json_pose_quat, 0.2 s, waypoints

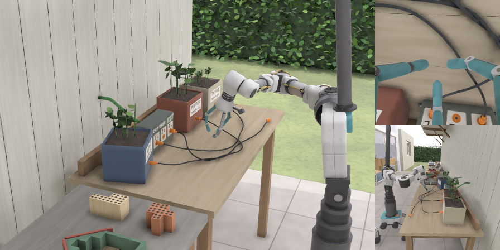R 569 -237 921, 32 -18 -93, 60 80 5, 33, tips 0 -22 200, 20 11 200, -20 11 199. Base. Camera 123 1872 1871, 24 -89 -39, -96 -27 1
{"arm": {"position": [0.569, -0.237, 0.921], "rotation": [0.182, 0.312, 0.932, -0.036], "gripper": 0.033, "thumb": [0.000, -0.022, 0.200], "index": [0.020, 0.011, 0.200], "middle": [-0.020, 0.011, 0.199]}, "base": [0.000, 0.000, 0.000]}

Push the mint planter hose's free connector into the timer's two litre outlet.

{"arm": {"position": [0.535, -0.298, 0.918], "rotation": [0.180, 0.384, 0.904, -0.053], "middle": [-0.020, 0.012, 0.200]}}
